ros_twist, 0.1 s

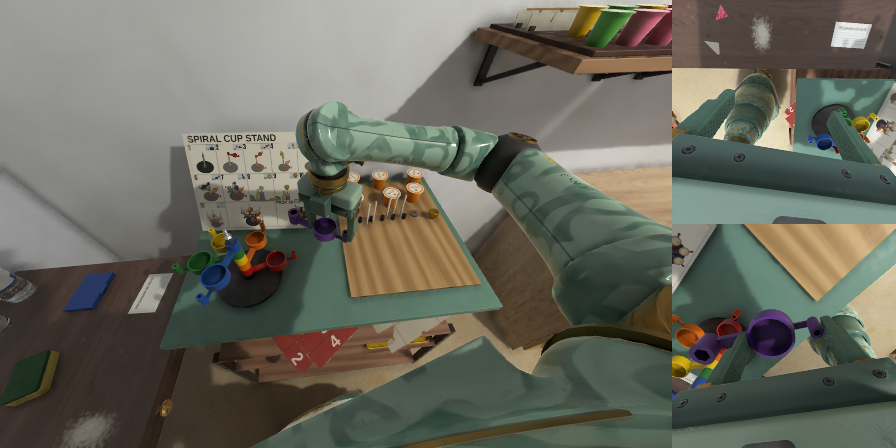R 425 -132 209, -1 -1 -100, -75 -67 1, 83. L 361 386 347, 0 0 -100, 89 -45 0, 110. Base. Camera 125 -28 577, 62 -24 -75, -36 -93 0

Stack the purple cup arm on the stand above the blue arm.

right_twist: {linear: {x: -0.009, y: 0.250, z: 0.092}, angular: {x: 0.00, y: -0.02, z: -0.28}}
right_gripper: {position: 0.076}
left_twist: {linear: {x: 0.000, y: 0.000, z: 0.000}, angular: {x: 0.00, y: 0.00, z: 0.00}}
left_gripper: {position: 0.110}
cmd_vel: {linear: {x: 0.000, y: 0.000}, angular: {z: 0.00}}
